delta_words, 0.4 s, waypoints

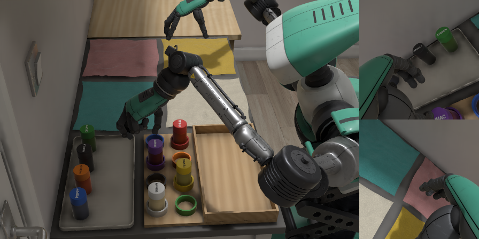R 33 701 1296, 0 100 0, -100 0 -7, 96, tips 15 -12 123, 21 106 124, 4 106 125, -13 107 122, -28 104 102. L -83 735 867, 1 100 0, 99 -1 16, 46, tips 14 -16 124, 24 -77 125, 6 -78 125, -10 -40 66, -22 -39 59. Base. Camera 863, 1 63 78, 100 -1 0

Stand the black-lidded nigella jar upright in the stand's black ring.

R right 0 L left 145 down 19 near 10 ccw 23 tipleft 1 open 1t500500500i500500500m500500500r500500500l500500500 B500500500
